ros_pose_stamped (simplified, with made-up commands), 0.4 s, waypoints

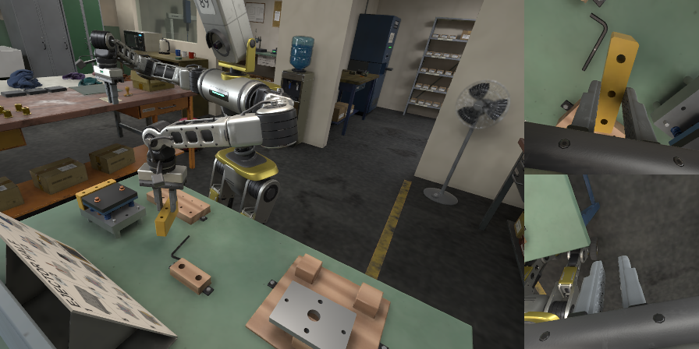R 366 -340 291, 0 0 -100, 23 -97 0, 17. L 418 204 130, 0 0 -100, 73 -69 0, 26. Base. Camera 667 821 590, -62 -63 -47, -74 66 9
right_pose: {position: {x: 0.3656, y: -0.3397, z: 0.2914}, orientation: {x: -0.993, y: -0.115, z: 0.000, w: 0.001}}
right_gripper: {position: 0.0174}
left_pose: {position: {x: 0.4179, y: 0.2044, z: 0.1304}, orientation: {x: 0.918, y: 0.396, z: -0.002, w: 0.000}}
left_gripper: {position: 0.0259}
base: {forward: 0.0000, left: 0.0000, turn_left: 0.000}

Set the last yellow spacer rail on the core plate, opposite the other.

right_pose: {position: {x: 0.3648, y: -0.3399, z: 0.2915}, orientation: {x: -0.993, y: -0.115, z: 0.000, w: 0.002}}
left_pose: {position: {x: 0.4770, y: 0.1274, z: 0.1361}, orientation: {x: 0.987, y: 0.161, z: 0.001, w: 0.003}}
left_gripper: {position: 0.0000}
